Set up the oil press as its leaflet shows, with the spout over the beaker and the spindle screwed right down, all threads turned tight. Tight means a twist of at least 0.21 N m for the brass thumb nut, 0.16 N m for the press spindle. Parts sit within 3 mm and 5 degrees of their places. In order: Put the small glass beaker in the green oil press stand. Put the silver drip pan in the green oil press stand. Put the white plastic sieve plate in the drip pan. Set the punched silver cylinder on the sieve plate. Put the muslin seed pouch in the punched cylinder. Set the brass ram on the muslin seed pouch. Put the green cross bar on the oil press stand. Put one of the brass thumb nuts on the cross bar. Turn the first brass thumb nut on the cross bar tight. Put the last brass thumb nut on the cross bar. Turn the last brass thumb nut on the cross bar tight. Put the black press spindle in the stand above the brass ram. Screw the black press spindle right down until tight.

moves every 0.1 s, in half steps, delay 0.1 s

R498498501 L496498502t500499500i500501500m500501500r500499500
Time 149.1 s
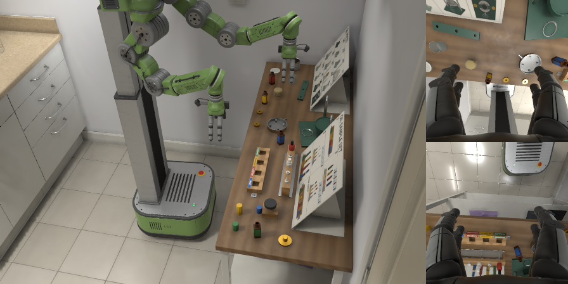C541 R490791617500600500516500599126t518426647i518574647m482574647r482426647e428755654 L576778698500600500484500401126t518574647i518426647m482426647r482574647e508740725

L497500504500490500500t500494500i500506500m500506500r500494500
L499506507500476500500t500488500i500512500m500512500r500488500
L500512513500460500500t500488500i500512500m500512500r500488500
L500516518499444498500t500491500i500511500m500511500r500489500
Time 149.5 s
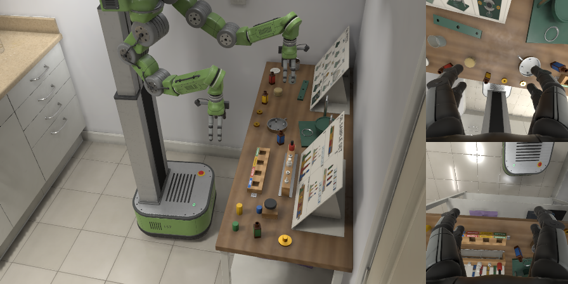C541 R490791617500600500516500599126t518426647i518574647m482574647r482426647e428755654 L576780699500600500507500400107t518562647i518438647m482438647r482562647e508741726

L501520520499430498500t500494500i500511500m500511500r500489500
L501522520500422500500t500495500i500511500m500511500r500489500
L501522520500420500500t500495500i500511500m500511500r500489500
L500524522500418500500t500494500i500511500m500511500r500489500
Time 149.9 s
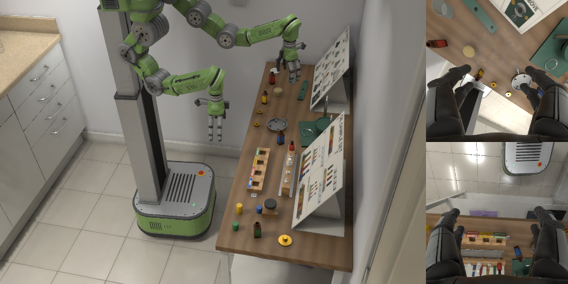C541 R490791617500600500516500599126t518426647i518574647m482574647r482426647e428755654 L577785703500600500554500416090t518556647i518449647m482449647r482551647e507744728

L500524522500418500500t500492500i500511500m500511500r500489500
L502524521500418500500t500492500i500511500m500511500r500489500
L501524520500420500500t500491500i500512500m500512500r500488500
L501522520499418498500t500491500i500510500m500510500r500490500
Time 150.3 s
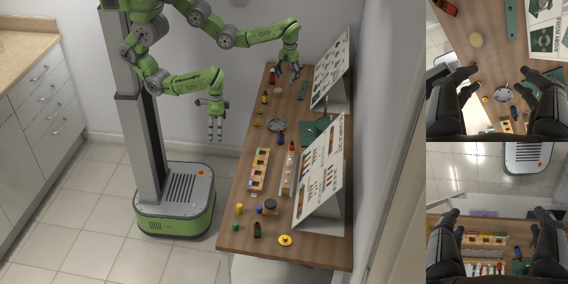C541 R490791617500600500516500599126t518426647i518574647m482574647r482426647e428755654 L578791707500600500595500469065t518545647i518464647m482464647r482536647e506746731

L500522522499420498500t500491500i500505500m500505500r500495500
L499522521500426500500t500490500i500504500m500504500r500496500
L501518515500438500500t500499499i500503499m500503499r500497499
L502514513500450500500t500492499i500515497m500515497r500485497
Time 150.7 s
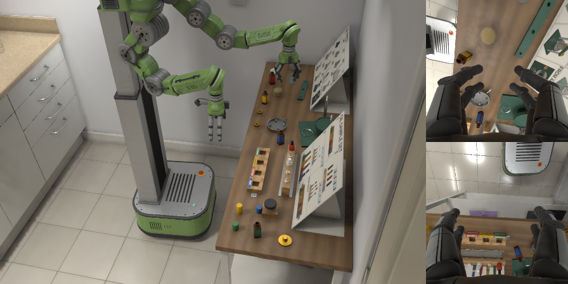C541 R490791617500600500516500599126t518426647i518574647m482574647r482426647e428755654 L578796711500600500598500519052t518537647i518469646m482469646r482531646e505747733

L500508509500468500500t500497500i500501500m500501500r500499500
Lt500495500
Li500493501m500493501r500507501
hold
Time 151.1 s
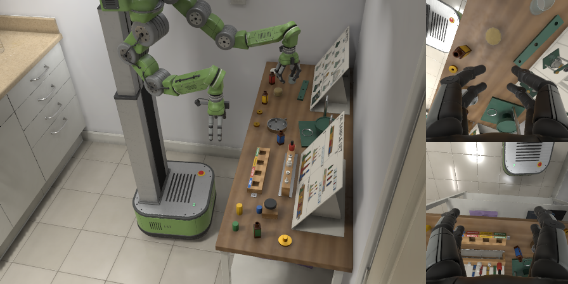C541 R490791617500600500516500599126t518426647i518574647m482574647r482426647e428755654 L578797712500600500596500529045t518532646i518471647m482471647r482529647e505748733

Lt500499500
hold
L496498502
L495496503
hold
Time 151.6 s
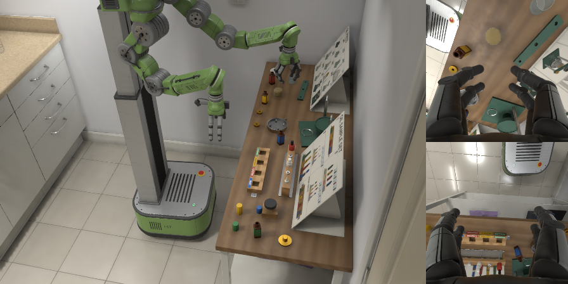C541 R490791617500600500516500599126t518426647i518574647m482574647r482426647e428755654 L578796712500600500596500529046t518531646i518469646m482469646r482531646e505748734

hold
hold
B503501506
B512502520
B523505538
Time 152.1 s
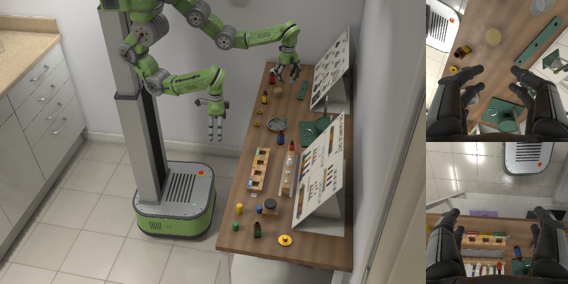C541 R492791618500600500515500599126t518426647i518574647m482574647r482426647e431755655 L578796714500600500595500530046t518531646i518469646m482469646r482531646e506748736

B532507553
B536508560
B535508559
B530507550
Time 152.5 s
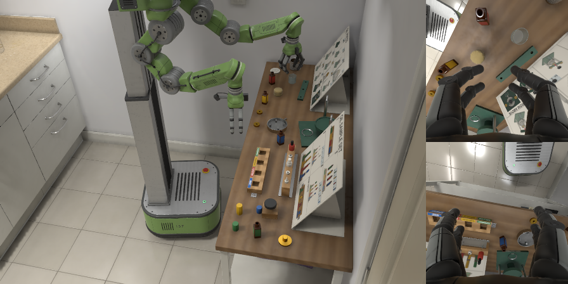C541 R520791632500600500499500600126t518426647i518574647m482574647r482426647e454755659 L590797741500600500590500544046t518531646i518469646m482469646r482531646e515748752

B521505535
B509502517
hold
hold
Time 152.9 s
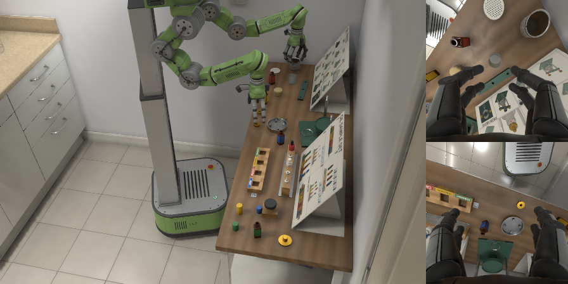C541 R533791643499600500490500600126t518426647i518574647m482574647r482426647e462754662 L594797757500600499585501552046t518531646i518469646m482469646r482531646e516749758

hold
hold
hold
hold
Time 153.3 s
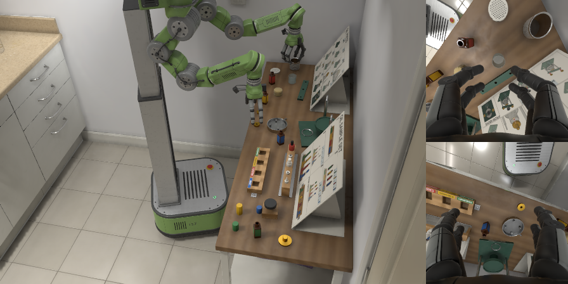C541 R532791641500600500490500600126t518426647i518574647m482574647r482426647e463755662 L593796755500600500585500552046t518531646i518469646m482469646r482531646e517748758

hold
hold
hold
L496514500
